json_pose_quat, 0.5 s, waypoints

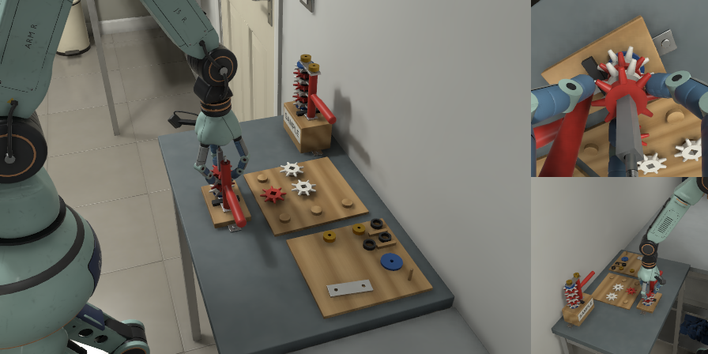R 346 62 82, 2 -1 -100, 85 53 1, 44, tips 0 -31 146, 28 16 146, -23 13 147. Base. Camera 172 -846 771, 23 76 -61, 96 -29 0
{"arm": {"position": [0.346, 0.062, 0.082], "rotation": [0.009, 0.483, 0.875, 0.001], "gripper": 0.044, "thumb": [0.000, -0.031, 0.146], "index": [0.028, 0.016, 0.146], "middle": [-0.023, 0.013, 0.147]}, "base": [0.000, 0.000, 0.000]}

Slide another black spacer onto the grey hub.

{"arm": {"position": [0.346, 0.062, 0.088], "gripper": 0.054, "thumb": [0.000, -0.034, 0.147], "index": [0.030, 0.018, 0.146], "middle": [-0.031, 0.018, 0.147]}}
